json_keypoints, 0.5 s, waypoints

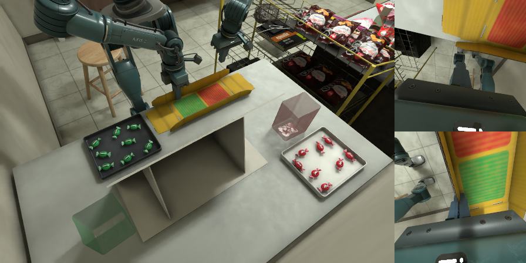R 418 -74 14, 8 0 -100, 100 -5 8, 1. L 391 152 65, -21 1 -98, -6 -100 0, 0. Base. Camera 971 -383 652, -48 35 -81, 58 82 1
{"right": {"points": [408.3, -73.8, 133.5, 407.4, -73.7, 13.0, 428.5, -74.8, 14.7]}, "left": {"points": [416.0, 150.5, 181.9, 390.3, 142.1, 64.5, 391.4, 162.1, 64.6]}, "base": [0.0, 0.0, 0.000]}

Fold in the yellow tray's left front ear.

{"right": {"points": [408.2, -73.8, 126.6, 405.8, -73.7, 6.1, 428.3, -74.8, 7.7]}, "left": {"points": [425.8, 151.7, 143.3, 401.9, 141.5, 25.6, 403.2, 165.1, 25.6]}, "base": [-0.1, 0.0, 0.000]}
